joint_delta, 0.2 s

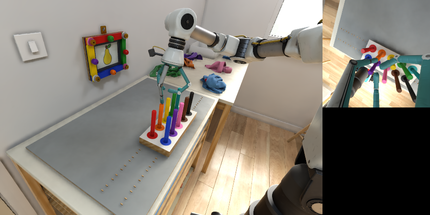R joints 58 47 -51 105 -99 96 -36, 483 -120 182, 1 26 -97, -7 -96 -26, 8, tips 0 0 200, 13 8 146, -14 8 146. Torso joints 368. Base. Camera 234 390 529, 37 -75 -56, -86 -50 9

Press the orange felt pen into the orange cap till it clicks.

R485501493495485481491501t500500500i500500500m500500501 B500500500
